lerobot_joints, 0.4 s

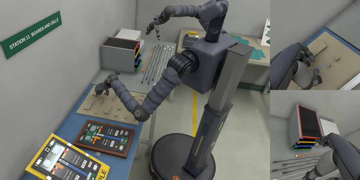R joints 109 27 -85 110 -106 93 -98, 505 -38 378, 0 0 -100, 100 0 0, 96, tips 15 -12 123, 21 106 124, 4 106 125, -13 107 122, -28 104 102. L joints 8 35 -4 98 22 -66 35, 551 386 25, 7 -12 -99, -92 -40 -2, 11, tips 17 -29 107, 17 -66 108, 6 -44 74, -10 -40 66, -22 -39 60. Torso joints 688. Base. Camera -428 1020 957, 57 -55 -61, -67 -74 5
{"right_j1.pos": 108.9, "right_j2.pos": 27.0, "right_j3.pos": -84.6, "right_j4.pos": 110.2, "right_j5.pos": -106.1, "right_j6.pos": 92.8, "right_j7.pos": -98.0, "right_grip.pos": 100, "right_thumb_x.pos": 14.9, "right_thumb_y.pos": -12.0, "right_thumb_z.pos": 123.1, "right_index_x.pos": 21.1, "right_index_y.pos": 105.6, "right_index_z.pos": 124.2, "right_middle_x.pos": 3.9, "right_middle_y.pos": 106.3, "right_middle_z.pos": 125.3, "right_ring_x.pos": -12.6, "right_ring_y.pos": 106.7, "right_ring_z.pos": 121.6, "right_little_x.pos": -28.2, "right_little_y.pos": 104.4, "right_little_z.pos": 102.2, "left_j1.pos": 8.5, "left_j2.pos": 34.7, "left_j3.pos": -3.9, "left_j4.pos": 97.8, "left_j5.pos": 21.7, "left_j6.pos": -66.4, "left_j7.pos": 35.4, "left_grip.pos": 11, "left_thumb_x.pos": 17.4, "left_thumb_y.pos": -28.6, "left_thumb_z.pos": 106.7, "left_index_x.pos": 17.4, "left_index_y.pos": -65.6, "left_index_z.pos": 107.9, "left_middle_x.pos": 6.2, "left_middle_y.pos": -43.6, "left_middle_z.pos": 74.2, "left_ring_x.pos": -10.0, "left_ring_y.pos": -39.8, "left_ring_z.pos": 65.8, "left_little_x.pos": -21.6, "left_little_y.pos": -38.8, "left_little_z.pos": 60.0, "t1.pos": 688.2, "forward.pos": 0.0, "left.pos": 0.0, "turn_left.pos": 0.0}

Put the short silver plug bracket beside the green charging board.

{"right_j1.pos": 108.9, "right_j2.pos": 27.0, "right_j3.pos": -84.6, "right_j4.pos": 110.2, "right_j5.pos": -106.1, "right_j6.pos": 92.8, "right_j7.pos": -98.0, "right_grip.pos": 100, "right_thumb_x.pos": 14.9, "right_thumb_y.pos": -12.0, "right_thumb_z.pos": 123.1, "right_index_x.pos": 21.1, "right_index_y.pos": 105.6, "right_index_z.pos": 124.3, "right_middle_x.pos": 3.9, "right_middle_y.pos": 106.3, "right_middle_z.pos": 125.3, "right_ring_x.pos": -12.6, "right_ring_y.pos": 106.7, "right_ring_z.pos": 121.6, "right_little_x.pos": -28.2, "right_little_y.pos": 104.3, "right_little_z.pos": 102.2, "left_j1.pos": 7.7, "left_j2.pos": 33.5, "left_j3.pos": -4.4, "left_j4.pos": 95.3, "left_j5.pos": 20.2, "left_j6.pos": -63.3, "left_j7.pos": 35.5, "left_grip.pos": 11, "left_thumb_x.pos": 17.4, "left_thumb_y.pos": -28.5, "left_thumb_z.pos": 106.7, "left_index_x.pos": 17.4, "left_index_y.pos": -65.3, "left_index_z.pos": 107.9, "left_middle_x.pos": 6.1, "left_middle_y.pos": -43.7, "left_middle_z.pos": 73.8, "left_ring_x.pos": -10.1, "left_ring_y.pos": -39.8, "left_ring_z.pos": 65.8, "left_little_x.pos": -21.7, "left_little_y.pos": -39.0, "left_little_z.pos": 59.3, "t1.pos": 688.2, "forward.pos": 0.0, "left.pos": 0.0, "turn_left.pos": 0.0}
